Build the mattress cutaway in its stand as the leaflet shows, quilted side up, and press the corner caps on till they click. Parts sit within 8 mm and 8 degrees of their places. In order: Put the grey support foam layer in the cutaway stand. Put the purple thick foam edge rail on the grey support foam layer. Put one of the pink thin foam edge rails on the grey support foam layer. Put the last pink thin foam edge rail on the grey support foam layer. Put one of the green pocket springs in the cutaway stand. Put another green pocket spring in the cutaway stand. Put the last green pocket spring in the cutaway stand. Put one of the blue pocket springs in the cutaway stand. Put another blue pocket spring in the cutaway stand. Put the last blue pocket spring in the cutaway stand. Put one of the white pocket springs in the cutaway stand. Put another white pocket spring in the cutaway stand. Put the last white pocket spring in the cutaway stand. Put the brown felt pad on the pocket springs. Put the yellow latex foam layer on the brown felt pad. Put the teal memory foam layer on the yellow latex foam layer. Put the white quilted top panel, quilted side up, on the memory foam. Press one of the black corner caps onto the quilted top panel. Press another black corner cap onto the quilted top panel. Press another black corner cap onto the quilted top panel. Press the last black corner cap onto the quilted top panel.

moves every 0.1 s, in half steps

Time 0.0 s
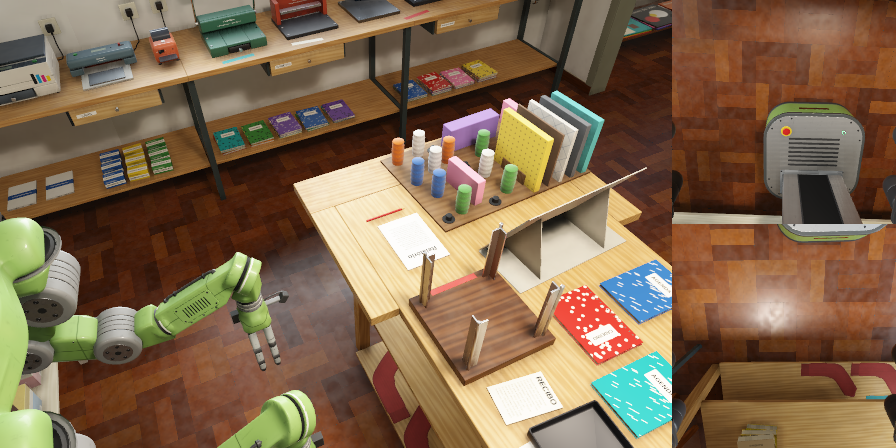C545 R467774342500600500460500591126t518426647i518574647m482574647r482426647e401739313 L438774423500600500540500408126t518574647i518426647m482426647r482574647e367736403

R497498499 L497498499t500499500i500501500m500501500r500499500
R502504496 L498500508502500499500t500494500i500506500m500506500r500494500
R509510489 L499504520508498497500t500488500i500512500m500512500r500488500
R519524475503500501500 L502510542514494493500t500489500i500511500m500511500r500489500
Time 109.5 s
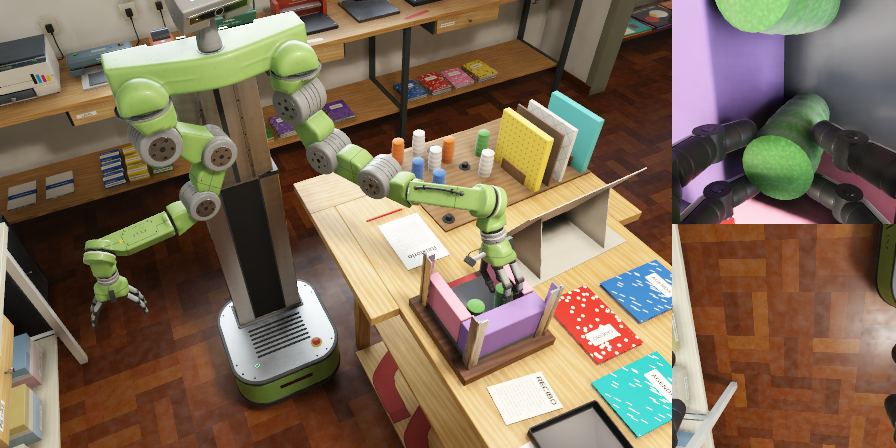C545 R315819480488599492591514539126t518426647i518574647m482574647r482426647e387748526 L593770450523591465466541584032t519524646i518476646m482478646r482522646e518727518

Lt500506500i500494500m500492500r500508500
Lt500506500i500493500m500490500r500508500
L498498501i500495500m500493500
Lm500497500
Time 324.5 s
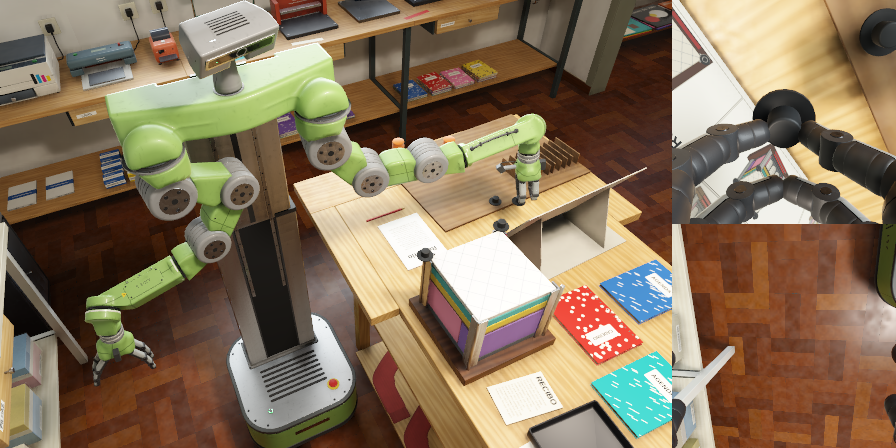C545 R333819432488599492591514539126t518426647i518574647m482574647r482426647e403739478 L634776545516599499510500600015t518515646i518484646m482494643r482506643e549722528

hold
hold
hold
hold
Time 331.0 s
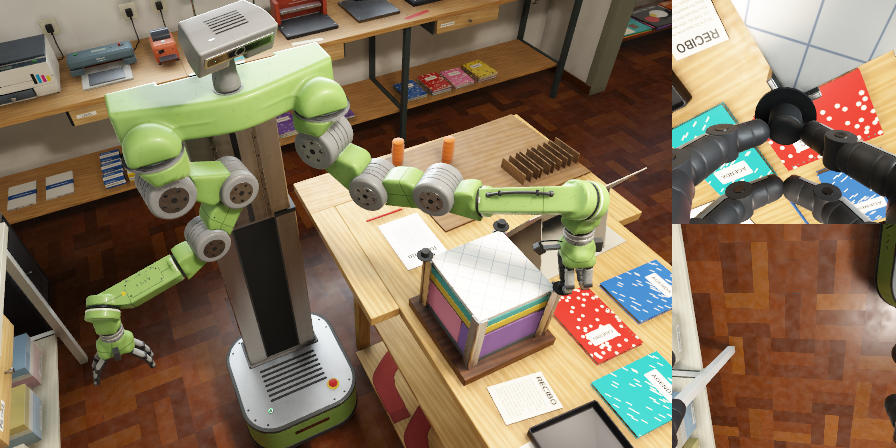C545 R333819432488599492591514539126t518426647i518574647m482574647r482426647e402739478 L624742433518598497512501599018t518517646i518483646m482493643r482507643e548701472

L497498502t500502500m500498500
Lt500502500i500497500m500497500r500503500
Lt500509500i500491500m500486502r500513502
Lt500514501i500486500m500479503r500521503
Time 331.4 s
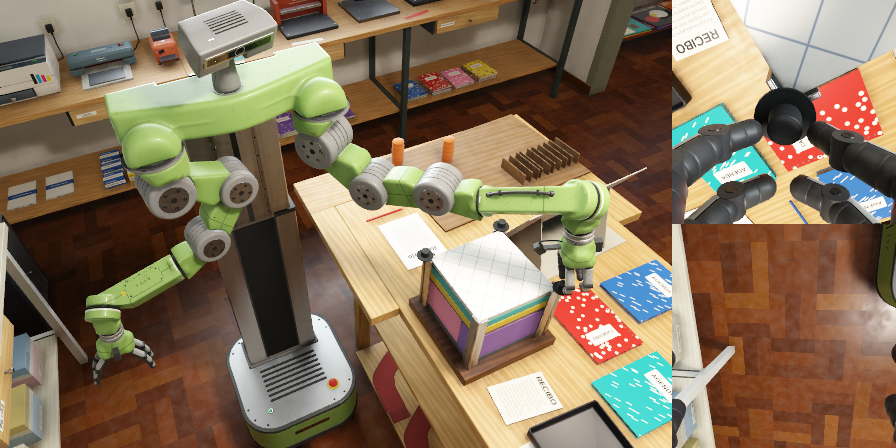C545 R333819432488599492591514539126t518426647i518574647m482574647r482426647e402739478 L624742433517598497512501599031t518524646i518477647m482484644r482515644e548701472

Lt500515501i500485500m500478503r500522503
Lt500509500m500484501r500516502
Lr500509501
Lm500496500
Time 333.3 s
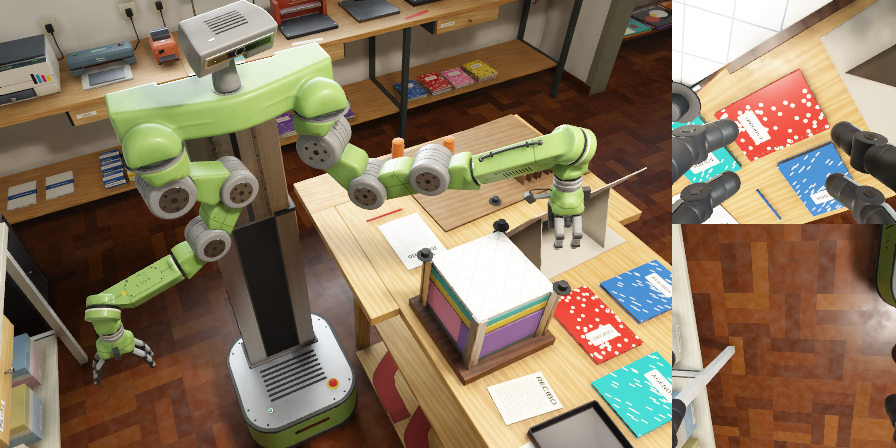C545 R333819432488599492591514539126t518426647i518574647m482574647r482426647e403740478 L623729462516599493514504599055t518536646i518464646m482464646r482536647e546699487

L498490610499500503500e498504557
L499496612e495504557
L499498612e497506556
Re500500500 L499504612e498512554
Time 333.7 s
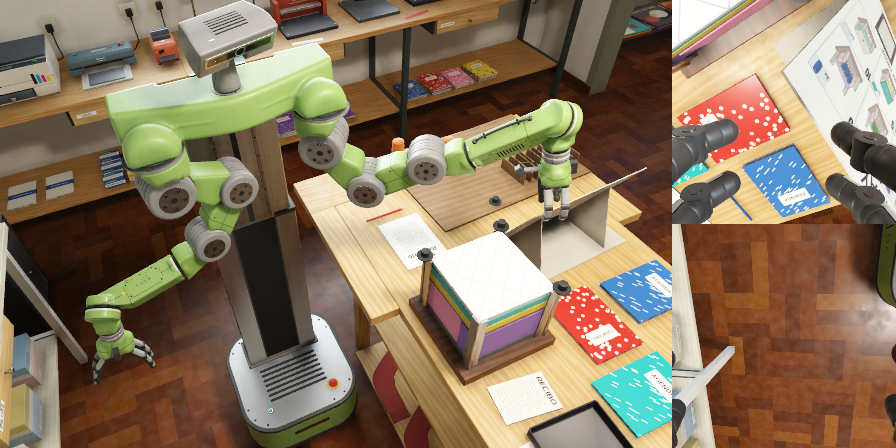C545 R333819432488599492591514539126t518426647i518574647m482574647r482426647e403740478 L623729485515599493514505599055t518536646i518464646m482464646r482536647e545700499

L501510611500500500500
L502518610
L501526608
L501532604502500499500
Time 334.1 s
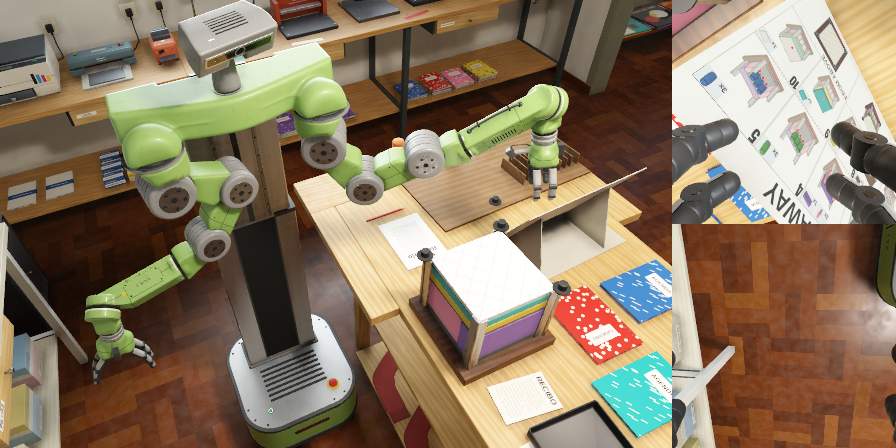C545 R333819432488599492591514539126t518426647i518574647m482574647r482426647e402740478 L624733507515599492514505599055t518536646i518464646m482464646r482536647e545704510

L501540601
L502546598503498498500e496528544
Re500496500 L501550597e498532543
L499554595504498499500
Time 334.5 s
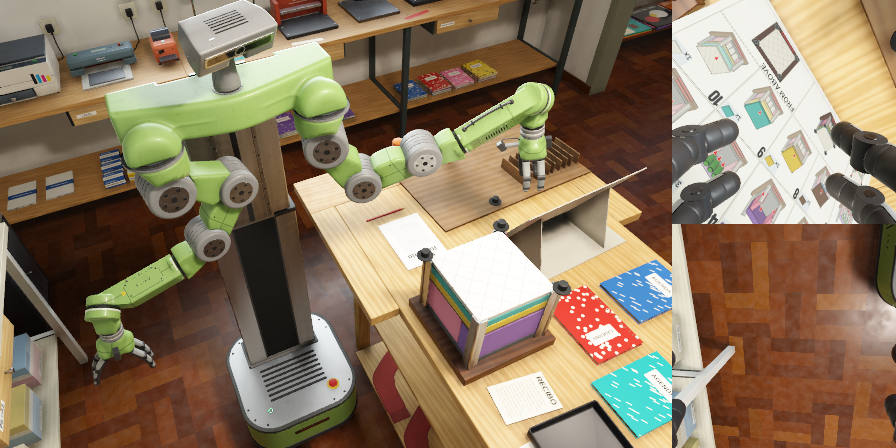C545 R333819432488599492591514539126t518426647i518574647m482574647r482426647e402740478 L624743527516599494513504599055t518536646i518464646m482464646r482536647e544710519

L498558593
L497560592502498499500
L497560592502496499500
L497564587503496498500
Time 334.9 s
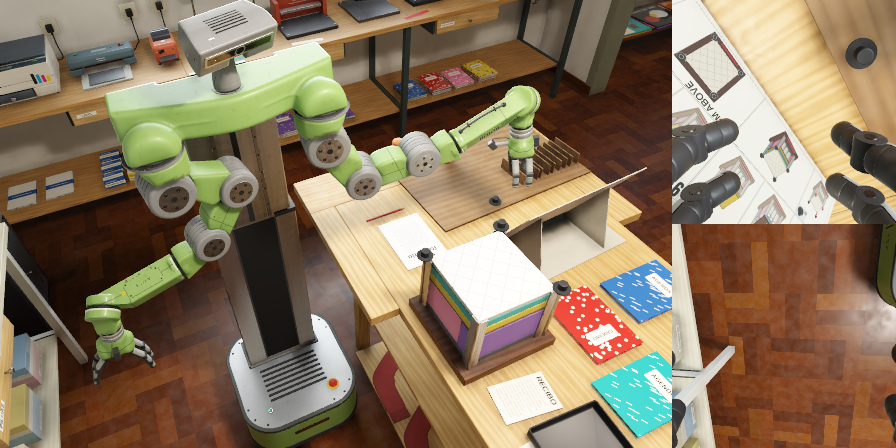C545 R333819432488599492591514539126t518426647i518574647m482574647r482426647e402739478 L624756546515599495512503599055t518536646i518464646m482464646r482536647e544717528

L497566584
L495570581503498498500
L494574577
L495578567503498498500
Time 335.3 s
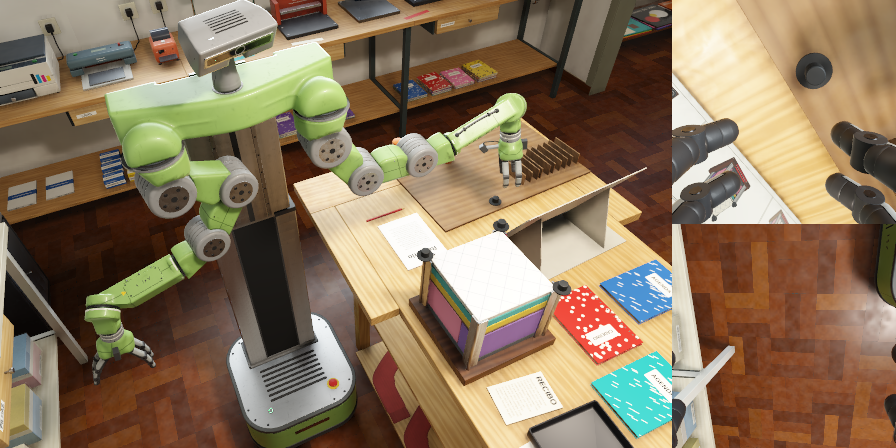C545 R333819433488599492591514539126t518426647i518574647m482574647r482426647e402739478 L624769561516599496511502599055t518536646i518464646m482464646r482536647e544724535

L495580552503498498500
L497566534
L497548514503498498500
L498526504
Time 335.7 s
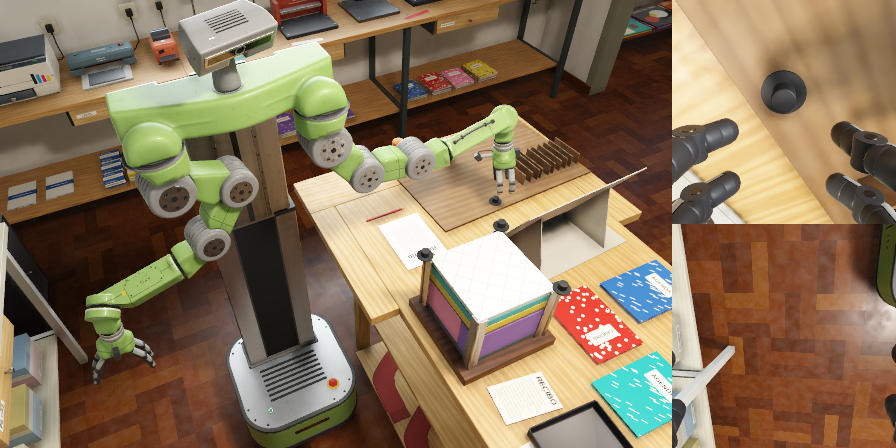C545 R333819433488599492591514539126t518426647i518574647m482574647r482426647e402739478 L623784569516599498510500600055t518536646i518464646m482464646r482536647e543729538

hold
hold
L499498498
hold
hold
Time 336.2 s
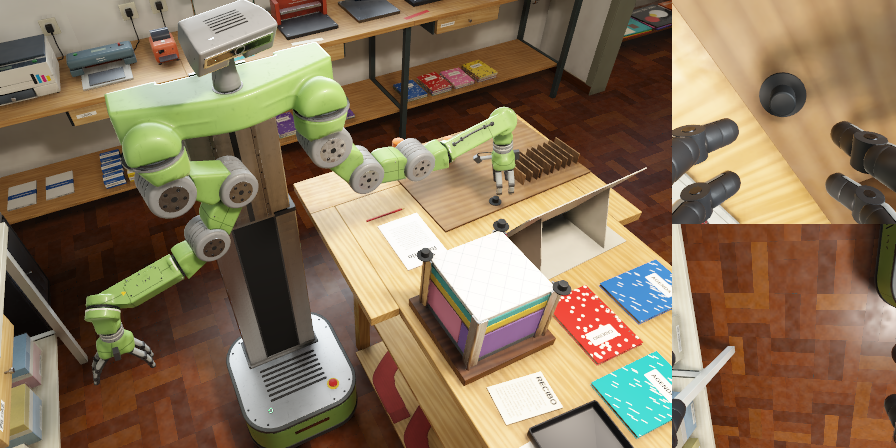C545 R333819433488599492591514539126t518426647i518574647m482574647r482426647e402739478 L623785569517599499509500600055t518536646i518464646m482464646r482536647e543730538

L499506498t500497500i500503500m500503500r500497500
L501518497499500498500t500492500i500508500m500508500r500492500
L501534497t500488500i500512500m500512500r500488500
L503546498t500488500i500512500m500512500r500488500
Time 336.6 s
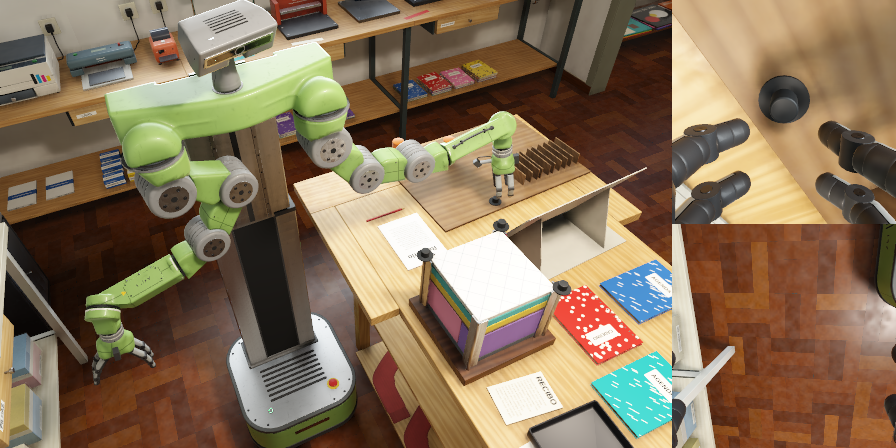C545 R333819432488599492591514539126t518426647i518574647m482574647r482426647e402739478 L624790569517598498509500600036t518526647i518473647m482473646r482527647e543731538

L501546497t500488500i500512500m500512500r500488500
L501536497t500489500i500512500m500511500r500488500
L499524498t500498499i500504499m500503499r500496499
L500516500t500495498i500509497m500509497r500491497
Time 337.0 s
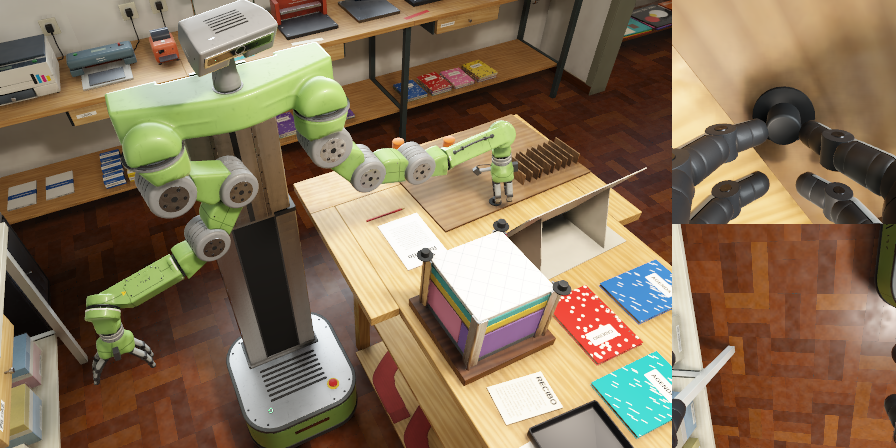C545 R333819433488599492591514539126t518426647i518574647m482574647r482426647e402739478 L624797569517598498509500600018t518517646i518482646m482483646r482516646e543733538

L497512499t500494497i500509496m500508497r500492496
Lt500492498i500511497m500509498r500491497
L497504499500502500500i500512496m500506498r500494498
Lt500491497i500513496m500505498r500495498
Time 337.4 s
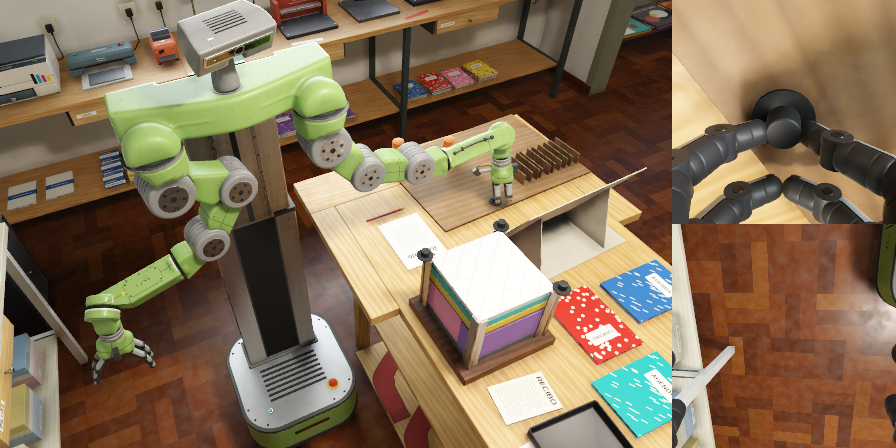C545 R333819432488599492591514539126t518426647i518574647m482574647r482426647e402739478 L624798569517598498510500599016t518515646i518483646m482492643r482507643e543733538

Li500514495m500504498r500495498
Lt500490496i500516494m500505498r500495498
Lt500489496i500517494m500506498r500494498
Lt500488495i500518493m500507497r500493497
L497502499i500519492m500508496
L496490501
L494476499
L493446490501500497500
